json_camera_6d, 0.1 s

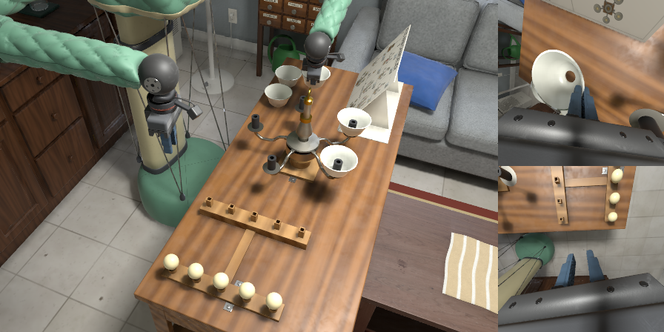R -198 -54 1096, -1 69 72, -20 70 -68, 22. L 241 -319 1634, 7 38 92, -19 91 -36, 2. Camera 1101, 1 -70 -72
{"right": {"position": [-0.198, -0.054, 1.096], "rotation": [0.980, 0.150, -0.131, -0.199, 0.704, -0.682], "gripper": 0.022}, "left": {"position": [0.241, -0.319, 1.634], "rotation": [0.980, 0.147, -0.134, -0.187, 0.914, -0.361], "gripper": 0.002}}

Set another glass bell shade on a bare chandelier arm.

{"right": {"position": [-0.197, -0.055, 1.096], "rotation": [0.980, 0.150, -0.131, -0.199, 0.704, -0.682], "gripper": 0.022}, "left": {"position": [0.223, -0.312, 1.579], "rotation": [0.980, 0.147, -0.134, -0.187, 0.911, -0.368], "gripper": 0.000}}
